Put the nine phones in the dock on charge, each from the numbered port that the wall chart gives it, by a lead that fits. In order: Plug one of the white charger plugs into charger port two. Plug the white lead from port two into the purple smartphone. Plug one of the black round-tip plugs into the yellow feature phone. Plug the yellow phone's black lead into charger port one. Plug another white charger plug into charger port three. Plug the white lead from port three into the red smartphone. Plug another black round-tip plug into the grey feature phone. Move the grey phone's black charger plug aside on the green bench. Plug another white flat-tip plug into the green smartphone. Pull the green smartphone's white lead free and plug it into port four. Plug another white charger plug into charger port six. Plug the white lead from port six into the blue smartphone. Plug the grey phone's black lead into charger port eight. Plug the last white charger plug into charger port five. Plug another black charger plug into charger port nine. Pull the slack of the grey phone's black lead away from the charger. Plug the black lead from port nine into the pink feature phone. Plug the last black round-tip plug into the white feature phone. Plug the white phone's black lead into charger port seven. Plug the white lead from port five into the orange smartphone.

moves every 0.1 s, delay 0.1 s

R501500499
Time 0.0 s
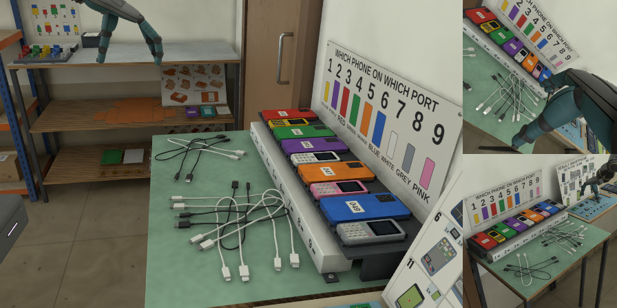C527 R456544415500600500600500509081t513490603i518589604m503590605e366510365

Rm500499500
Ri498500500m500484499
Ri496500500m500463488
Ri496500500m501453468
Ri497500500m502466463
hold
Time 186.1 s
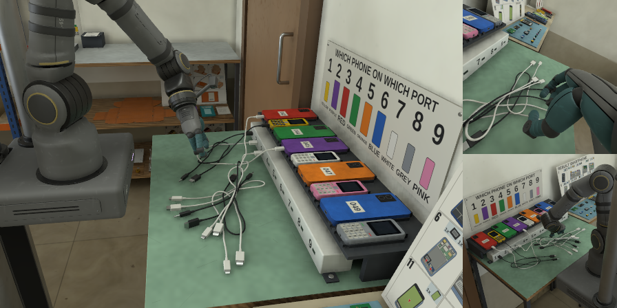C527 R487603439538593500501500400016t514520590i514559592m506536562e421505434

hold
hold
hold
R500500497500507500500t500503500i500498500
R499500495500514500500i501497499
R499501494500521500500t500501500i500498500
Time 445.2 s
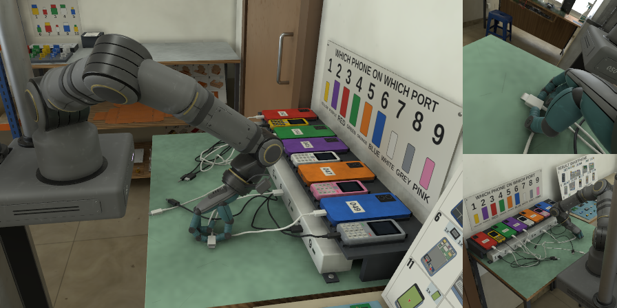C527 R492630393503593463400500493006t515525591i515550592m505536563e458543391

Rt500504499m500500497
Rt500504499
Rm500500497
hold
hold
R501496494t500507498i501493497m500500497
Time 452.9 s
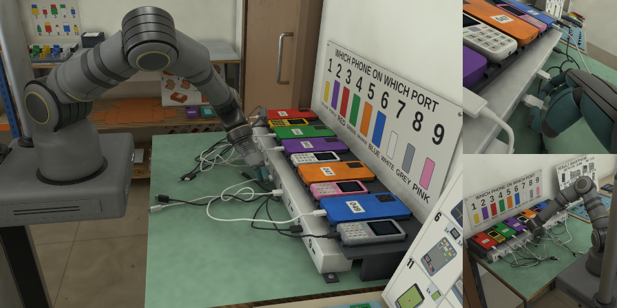C527 R523625445539592508517501401005t515526590i516550592m505537553e466536413

Ri500493496
Rt502508497i501492496
R502500500t502509496i502491495
Rt502510496i502490495
Rt502511495i502489493
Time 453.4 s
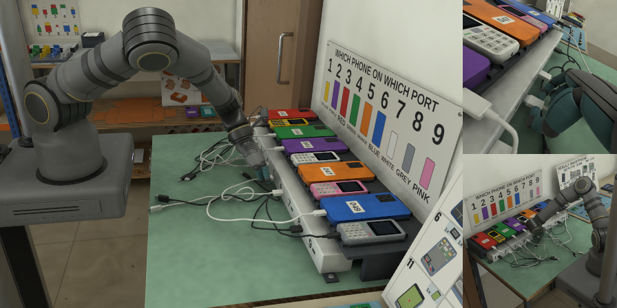C527 R523625445539592508517501401005t515526590i516549592m505537553e466536413

Rt502512495i501488493
R502499501t503518491i501482488
R503499503t504523487i498478483
R503499503t505523486i499478481
R504500502i503477481
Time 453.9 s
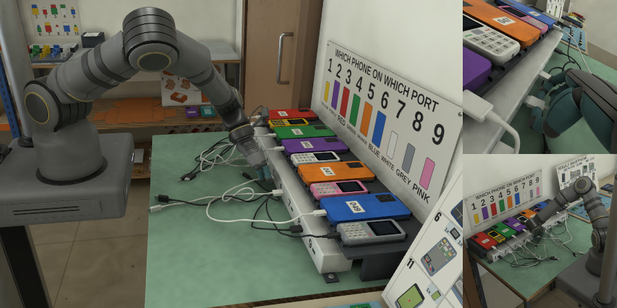C527 R523625445539592508517501401004t513527590i516550593m505537553e466536413

R505500502i505477481
R506500503
R507499503
R508499503
R509499502
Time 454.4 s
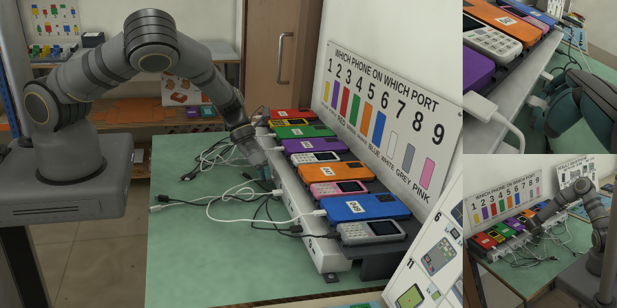C527 R524625446539592508516501401003t512528590i515550592m505537553e467537414

R510499502
hold
hold
hold
hold
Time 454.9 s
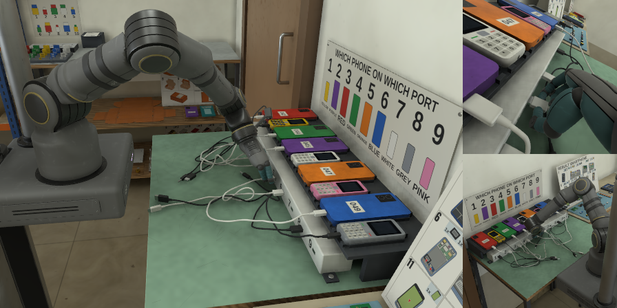C527 R525625446539592508516502401003t511528590i515550592m505537553e467537414

R504499501t506519489i505480486
R501500500t504514493i503485491e500502497
Rt501505498i501494497
Rt500499500i499500500
Rt500499500i500501500
Rt501498500i500501500
Rt500497500i500501500
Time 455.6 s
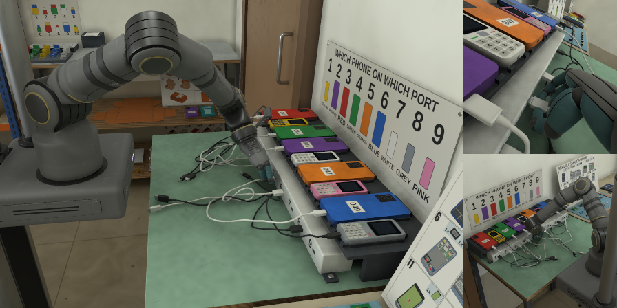C527 R525625446539592508517501401006t511526590i515552593m505537553e467538413

Rt500494500i499506499m500500501
Rt501495500i499507498m500499505
Rt502498501i499505499m500499506
Rt503500501i500501500m500499506
R499500499i500499500m500500504
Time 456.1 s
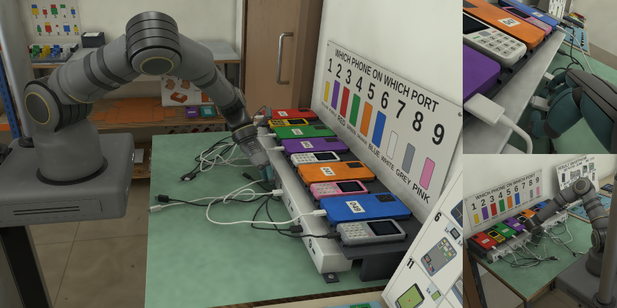C527 R525625446539592508517501401014t512521590i514559592m505536558e467538413

R497500499499500501500m500500503
R494500498499499501500
R490500498499499501500
R488500497499499501500t500503500i500497500
R488501497499499501500t501505500i501495500
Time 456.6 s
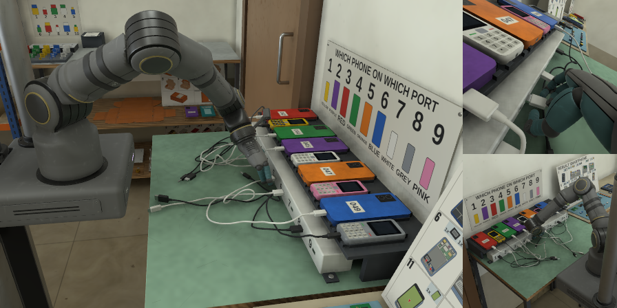C527 R523625445538592507517501402013t514521591i514558592m505536562e466537413

R490501498i501495500
Ri501495500
R496500499500500501500i500495500
Rt500502500i500495500
Rt500502500i501495500
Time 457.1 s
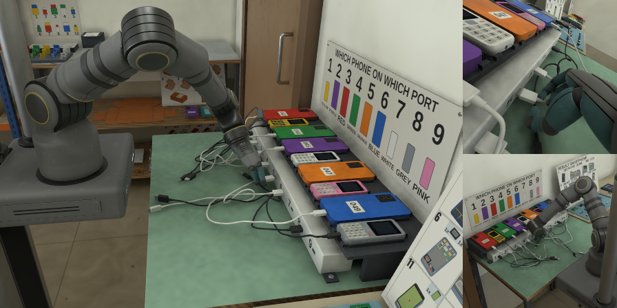C527 R520626445537593507518500402005t515526591i515550592m505536562e466536412

R501499500t500503500i501495500
R503498501t500504500i501495500
R505498502t500504500i500500499
R506498502t500504499
R508499501t500505499
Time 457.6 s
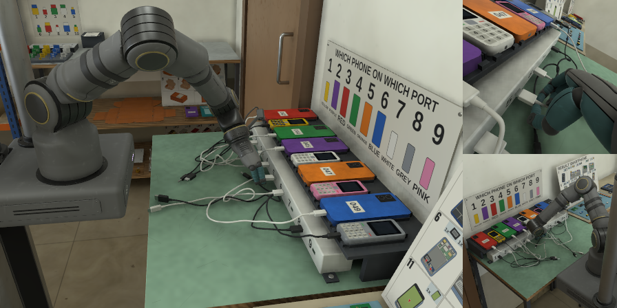C527 R520625445537593507518500402000t514531591i516546592m505536562e466536413

R510499500
R511500501t501504500
R512500502t502504500i500499500
hold
R509500503500499500500t503504500i500499499
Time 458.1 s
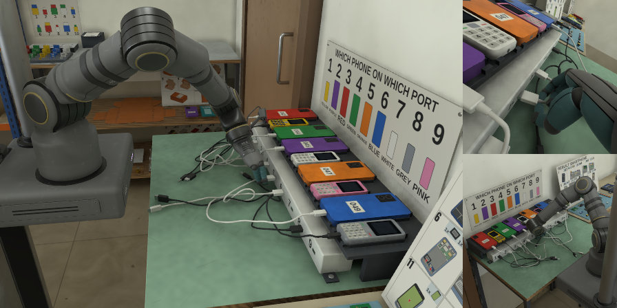C527 R521625445537593507518500402000t511535590i515550593m505536562e466536413

R505500502t504504500
R501500501
R499500500t504504500i500498499
R498500500t504501499i501497498
Rt504505497i501492496m500500499
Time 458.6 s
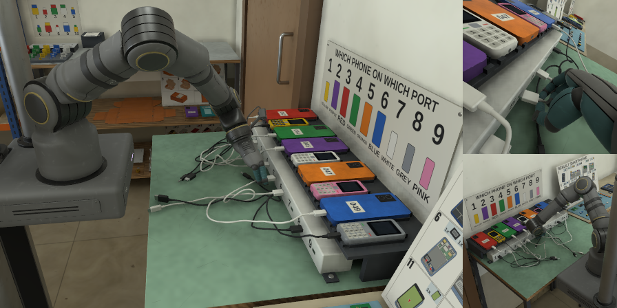C527 R521625445537593507518500402000t512538591i515551593m505536562e466536413

Rt504509494i502488494m500500497
Rt504511493i503488493
Rm500500497
Rm500500497
Ri497492496
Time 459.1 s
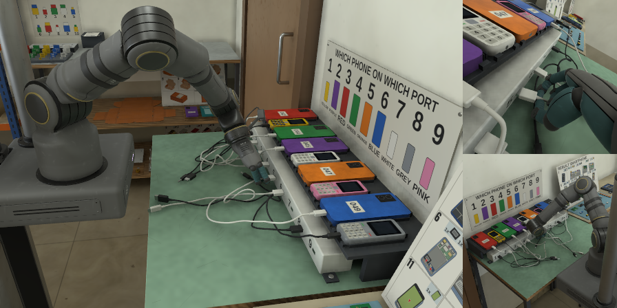C527 R520626444536593507518500402000t515539589i521546590m505536558e466536413

Ri496493497m500500497
hold
Ri498492496m500500498
Rt504509494i500491495m500501498
R501498502
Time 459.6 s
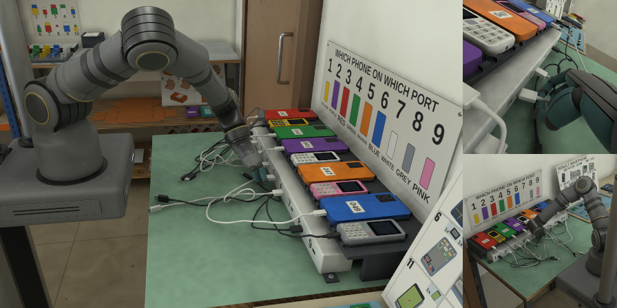C527 R521626445537593507518500402000t512540589i516546590m505537555e466536413

R499498502
R498499502m500500499
R499498502i502490495
R501498502
R504498501t504508495i501492496
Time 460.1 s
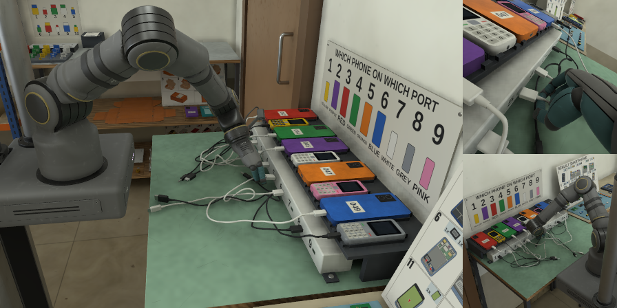C527 R520625445537593507519500402000t512540590i516546591m505537553e466535413

R506499500t504505497i501495498
R508499499
R509499499t504507496i501494497
R510499500t504508495i501493496
R509499501t505509494i502492495
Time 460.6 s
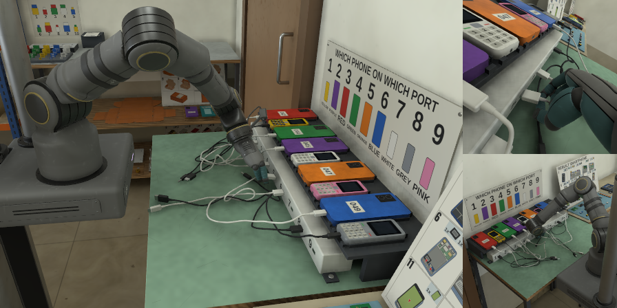C527 R522625445536593507518500402000t512540590i516546591m505537552e466536413

Rt505510493i502491494
R504498501t505511493i502490494
R499498500
R495498499e499499496
R493500498
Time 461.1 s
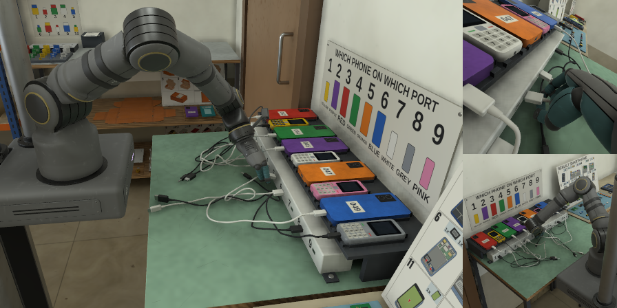C527 R523625445537593507519500402000t511540590i516546592m505538552e466536413

R493500498
hold
hold
hold
Rt505509494i502492495
